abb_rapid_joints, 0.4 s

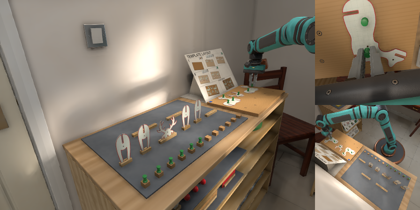R joints 34 25 77 0 77 35, 759 -474 54, 0 0 -100, 94 35 0, 11. Base. Camera 47 574 377, 83 -43 -35, -48 -88 -6
MoveAbsJ [34.2,25.4,77.1,0.0,77.5,35.4], vmax, fine, tool0;
g_MoveTo 10.8;
Set_base [0.0,0.0,0.0];

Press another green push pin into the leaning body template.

MoveAbsJ [34.1,25.5,77.4,0.0,77.1,35.4], vmax, fine, tool0;
g_MoveTo 0.0;
Set_base [0.2,-0.1,0.0];
